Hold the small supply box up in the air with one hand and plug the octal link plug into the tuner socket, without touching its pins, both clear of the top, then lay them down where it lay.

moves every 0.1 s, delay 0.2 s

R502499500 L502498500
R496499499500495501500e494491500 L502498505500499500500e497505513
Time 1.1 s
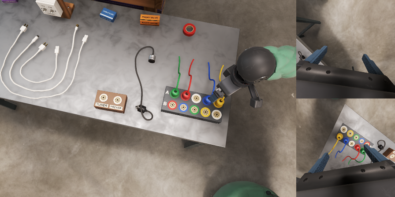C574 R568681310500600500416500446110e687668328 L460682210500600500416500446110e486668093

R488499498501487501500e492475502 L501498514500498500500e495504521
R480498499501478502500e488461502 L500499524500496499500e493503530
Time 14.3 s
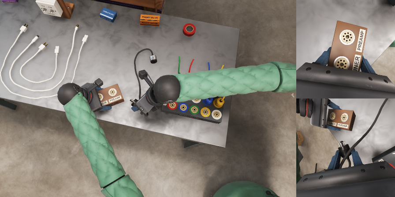C574 R491710304453588498560534572032e644663311 L456739318545587519538500408078e504682203

L509497492507496485500
L508498492507497485500
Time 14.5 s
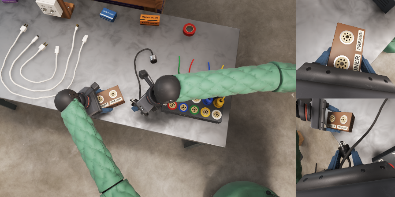C574 R491710304453588498560534572032e644663311 L458739316554580524541500409078e503685200

L508498492507498485500
L507497494506499488500
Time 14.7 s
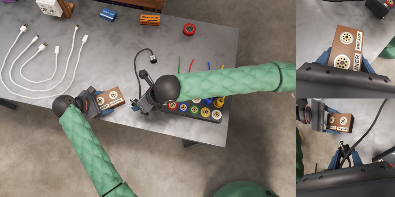C574 R491710304453588498560534572032e644663311 L459739315562573530543500410077e503688197

L505498496504499491500
L505497497
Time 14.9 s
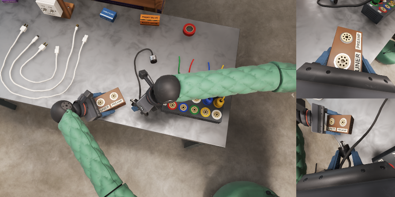C574 R491710304453588498560534572032e644663311 L460739314568564534545500410078e503690197

hold
L504497497500500499500
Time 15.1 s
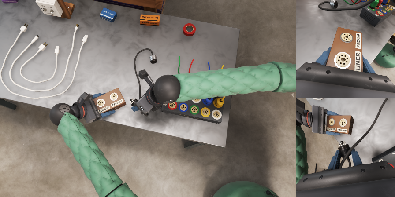C574 R491710304453588498560534572032e644663311 L460739314572559537545500411077e504691197

R501498499
R501498499
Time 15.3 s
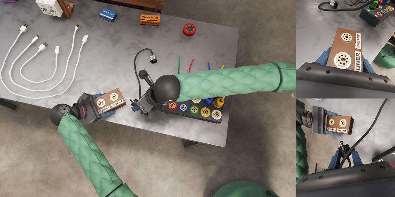C574 R491710304453588498560534572032e644663311 L460739314572559537545500411077e504692197

L503498498500500501504
L500497496
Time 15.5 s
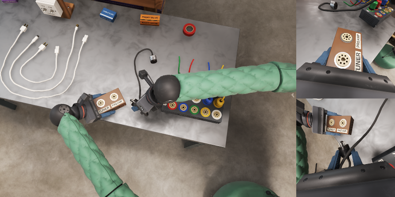C574 R491710304453588498560534572032e644663311 L460739314572558537545500411077e504691197

L498496495
L499496497
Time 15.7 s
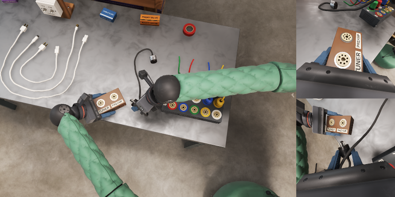C574 R491710304453588498560534572032e644663311 L460739314572559537545500411081e504692197

L502497498
hold
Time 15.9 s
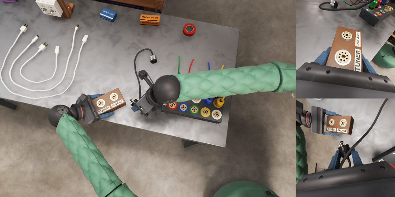C574 R491710304453588498560534572032e644663311 L458738313572559537545500411081e504691198

L504498497500500500460
L504497498500500500460
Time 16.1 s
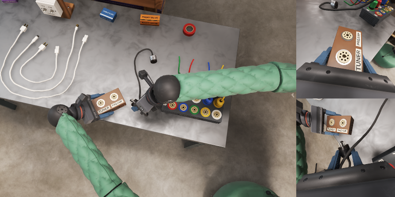C574 R491710304453588498560534572032e644663311 L458738313572559537545500411081e504690199

L504497498500500501460
L504497497500500501460
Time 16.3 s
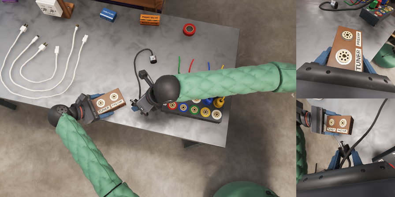C574 R491710304453588498560534572032e644663311 L458739313572559536545500411079e504690199

L504497497500500500490
L504497497500500500490
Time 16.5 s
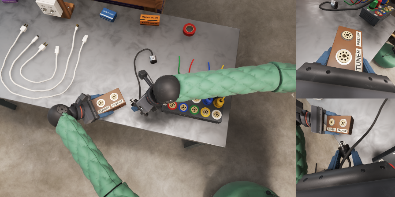C574 R491710304453588498560534572032e644663311 L458738313572559536545500411075e504690199

L504497498500500501490
hold
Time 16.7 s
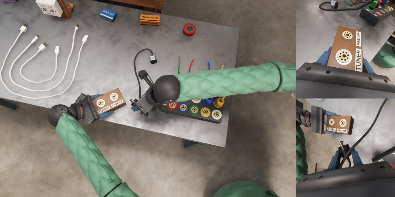C574 R491710304453588498560534572032e644663311 L458738313572559536545500411075e504690199

hold
hold
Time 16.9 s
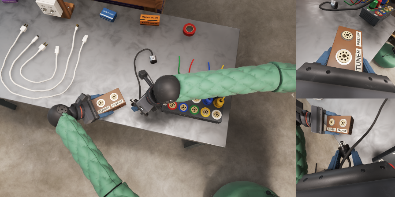C574 R491710304453588498560534572032e644663311 L458738313572559536545500411075e504690199

L504497497
hold
hold
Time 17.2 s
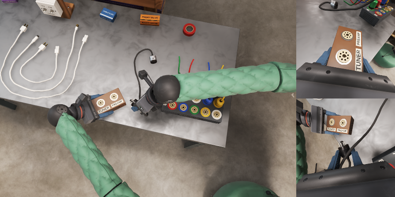C574 R491710304453588498560534572032e644663311 L458739313572559536545500411075e505690199

hold
hold
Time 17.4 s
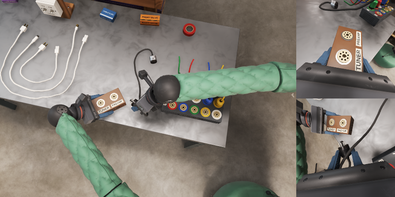C574 R491710304453588498560534572032e644663311 L458739313572559537545500411075e504690199

L505496498
L505495497
hold
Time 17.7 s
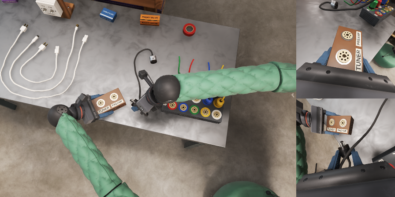C574 R491710304453588498560534572032e644663311 L458738313572559537545500411075e504690199

hold
R502497499 L503493498
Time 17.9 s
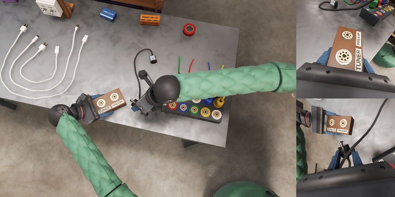C574 R491710304453588498560534572032e644663311 L459738313572559536545500411075e504691198

R501493499497503501500 L503485499501499500500
R500490499494506502500 L503476499504498500500
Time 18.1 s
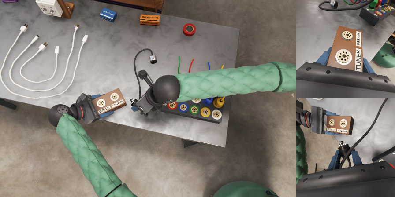C574 R491710304453588498560534572032e644663311 L459738313572560536545500411075e504691197

R498489497490508503500 L501475500509497501500
R495489496488510504500 L500476501514495501500
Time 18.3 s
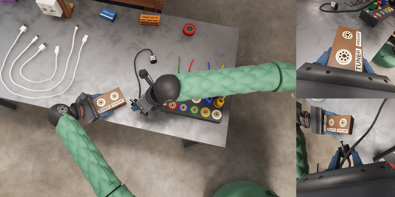C574 R490709304452588497562536569032e644663311 L459735313571559537546501411075e503691196

R493490496487511504500 L501478502517494501500e498513485
R492490495486511504500 L501479502517494502500e499513484
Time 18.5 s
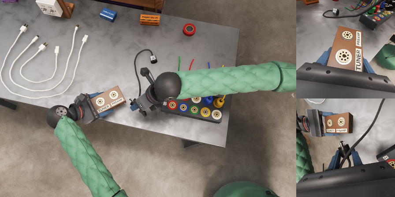C574 R489707303450586493566543562032e644664311 L459731314569557544548509413075e502693191

R490490495486511504500 L501480502517494503500
R489490495486510503500 L502481501517493503500
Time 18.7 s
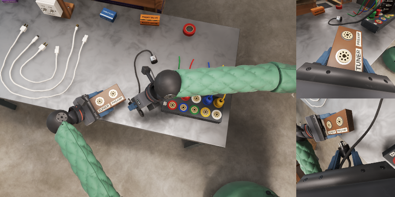C574 R488705302447584488569551551032e644666310 L459727314566552554552520417075e500698184

R488491494486510502500 L502482500517493503500
R487491494486510502500 L502483501516493504500
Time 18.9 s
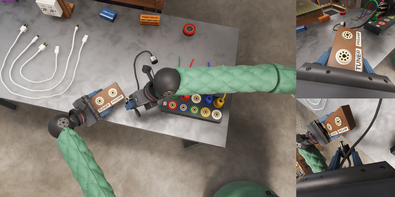C574 R485703301444581484572557539032e644668310 L459723315562547563555532423075e499702178

R487492494485510502500 L502484501516493505500
R487493494485510502500 L502484500516492505500
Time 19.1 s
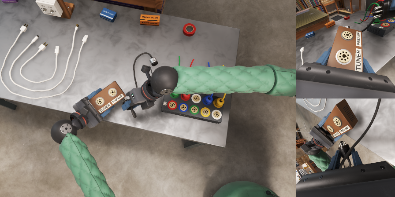C574 R482702300442579479574562527032e641670308 L459720315557541572558543430075e500707172

R486493494485509502500e480507484 L503485500515492505500
R486493495485509501500e479505483 L503487500514492505500
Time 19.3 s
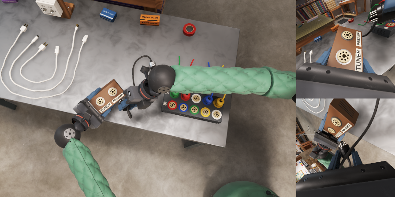C574 R479701299439575475575565514032e639672306 L459717316551534579559553439075e501712168

R486494495485509500500 L503489500512494504500
R486495495485509500500 L502492499509495503500
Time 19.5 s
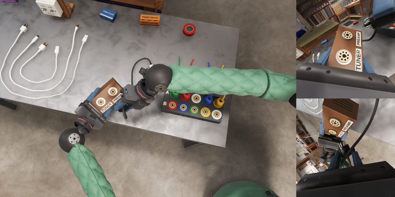C574 R475700298437572471575567501032e637673304 L460714316544527585560561449075e503716163

R486496496484508500500 L502494499
R486496497484508500500
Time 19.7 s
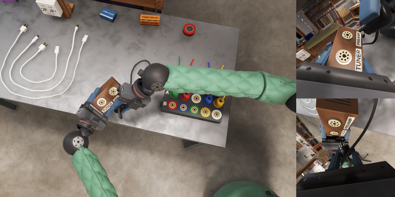C574 R472699297435568467575565489032e634674302 L460713316540522589560567457075e505720161

R487497498484508499500 L501496499501500500500
R487498498485507499500 L501497499
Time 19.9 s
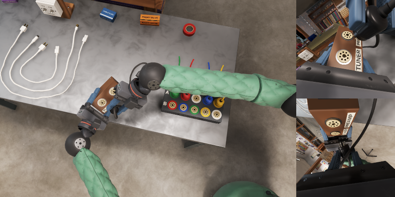C574 R468699296433564462574563476032e631676299 L460713316538520590561568459075e506722160

R486500500491504500500
R485502502496502500500
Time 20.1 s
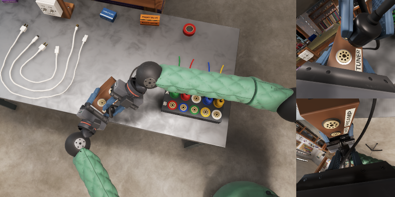C574 R465698296432560459573558465032e628678295 L460713316538520590560569460075e506722160

R491501502
hold
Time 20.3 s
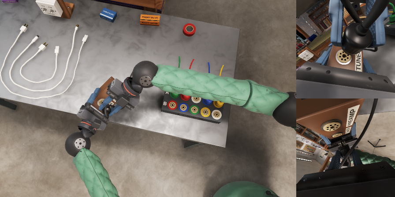C574 R461699296431558457572556460032e624678292 L460713316538520590560569460075e506722160

hold
hold
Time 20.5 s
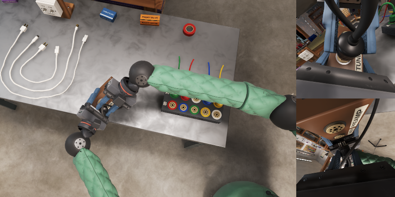C574 R459700296431558457572556459032e621677289 L460713316538520590560569460075e506722160

R502497499
hold
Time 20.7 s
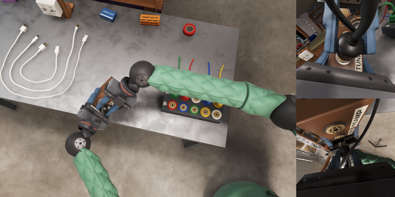C574 R459700296431558457572556459032e621677289 L460713316538520590560569460075e506722160

hold
hold
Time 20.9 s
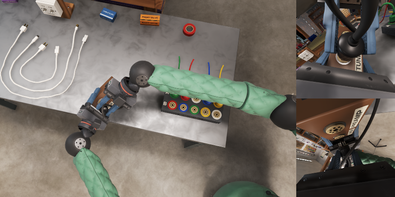C574 R459700296431558457572556459032e621677289 L460713316538520590560569460075e506722160

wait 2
R503496500
R504495500 L502496500
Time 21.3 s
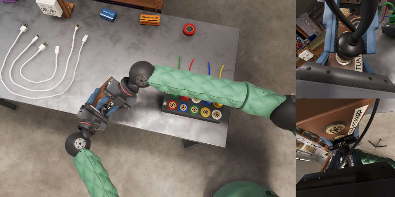C574 R459700296431558457572556459032e621677289 L460713316538520590560569460075e506722160

R504495499
hold
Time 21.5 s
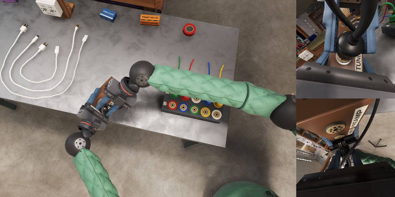C574 R459700296431558457572556459032e621677289 L460713316538520590560569460075e506722160

hold
R502500502496497503500
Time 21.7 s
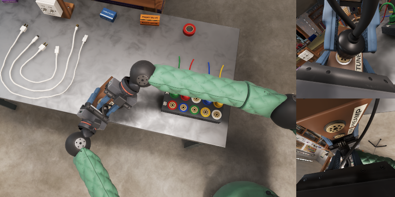C574 R460699296431558457572556459032e622677290 L460713316538520590560569460075e506722160

R502502505494495505500
R501503505495496504500
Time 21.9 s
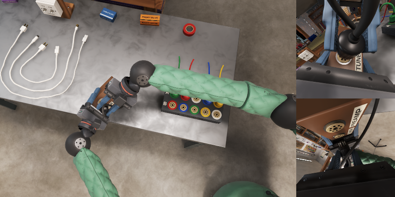C574 R460699296431557456572556459032e622677290 L460713316538520590560569460075e506722160

R501500503
R502499501
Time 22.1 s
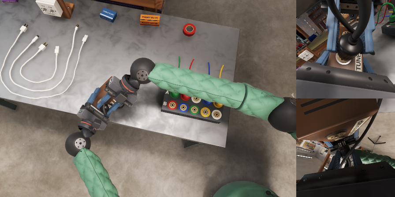C574 R459701298431552450572556459032e620678287 L460713316538520590560569460075e506722160

R502499502
R501499502
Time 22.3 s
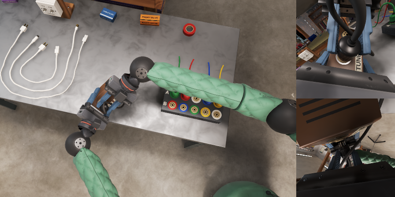C574 R459702298431551449572556459032e619678286 L460713316538520590560569460075e506722160

R501500502 L501496499
R501501503
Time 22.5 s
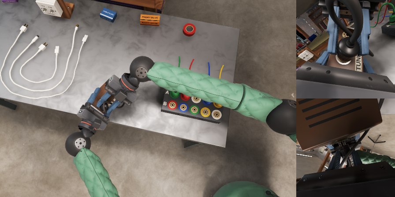C574 R459702299431551449572556459032e618678285 L460713316538520590560569460075e506722160

R502501504
R502500503501501500500
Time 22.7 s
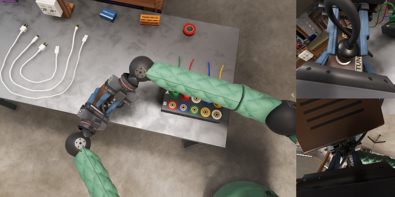C574 R458702299431551449572556460032e617678285 L460713316538520590560569459075e506722160

hold
hold
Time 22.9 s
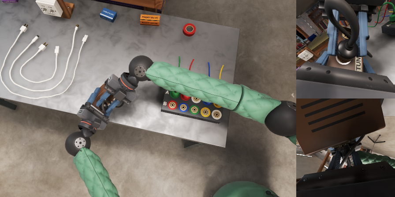C574 R458703300431551449572556459032e617677284 L460713316538520590560569459075e506722160

hold
R503499501504499504500
R503499502508497508500
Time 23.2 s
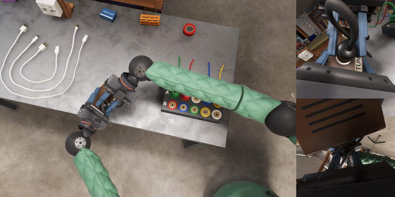C574 R458703300431552449572556460032e617677284 L460713316538520590560569459075e506722160

R503499502509497509500
R502498502508497508500
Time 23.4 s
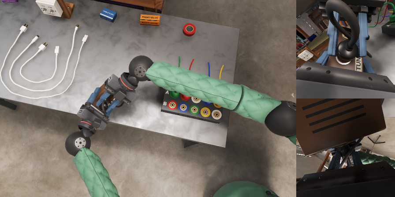C574 R458703300430551449571559462032e617678284 L460713316538520590560569460075e506722160

R501499503501500501500
R501500504495503495500
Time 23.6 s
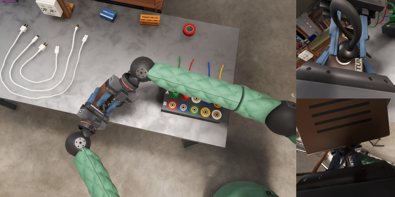C574 R458703300429550450568566468031e618680285 L460713316538520590560569460075e506722160

R501502505500502500500
R502503504506499506500
